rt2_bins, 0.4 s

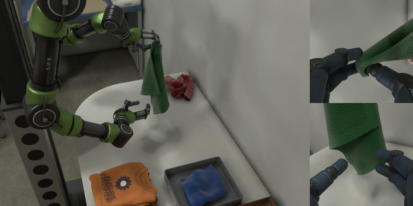R 349 -16 170, 80 58 -17, 59 -81 0, 39, tips 0 -28 146, 12 27 147, -12 27 147. L 443 71 420, 92 -1 -39, -37 29 -88, 0, tips 0 4 141, 12 -7 144, -12 -6 144. Base. Camera 61 -1103 1152, 23 72 -65, 95 -30 0

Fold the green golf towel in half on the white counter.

0 128 128 128 128 128 128 177 128 128 128 128 128 128 128 128 128 129 128 131 155 115 113 255 128 128 128 128 128 128 128 128 128 128 128 128
